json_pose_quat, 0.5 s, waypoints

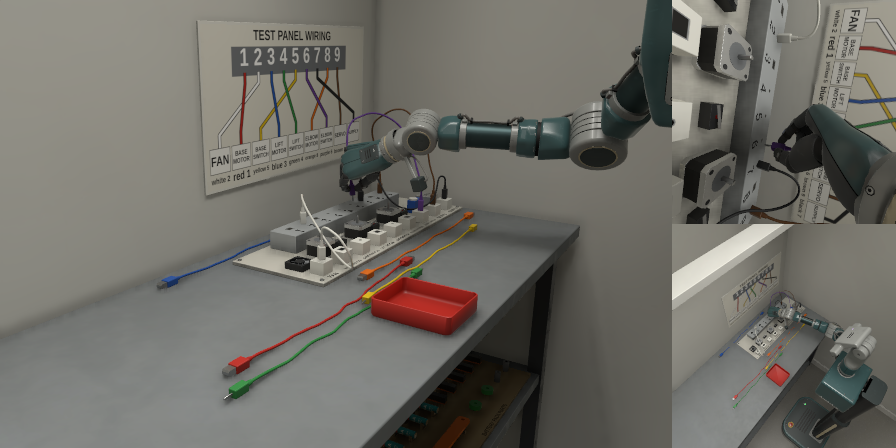R 710 -327 86, 53 -55 -64, 71 70 -1, 0, tips 16 36 124, 16 58 125, 7 45 63, -11 43 56, -22 42 51. Base. Camera 13 854 399, 51 -81 -28, -85 -53 1
{"arm": {"position": [0.710, -0.327, 0.086], "rotation": [0.388, 0.349, 0.836, -0.170], "gripper": 0.000, "thumb": [0.016, 0.036, 0.124], "index": [0.016, 0.058, 0.125], "middle": [0.007, 0.045, 0.063], "ring": [-0.011, 0.043, 0.056], "little": [-0.022, 0.042, 0.051]}, "base": [0.000, 0.000, 0.000]}

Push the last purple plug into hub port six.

{"arm": {"position": [0.711, -0.327, 0.084], "rotation": [0.390, 0.353, 0.835, -0.161], "thumb": [0.016, 0.048, 0.120], "index": [0.018, 0.048, 0.121], "middle": [0.007, 0.044, 0.063], "ring": [-0.010, 0.043, 0.056]}}
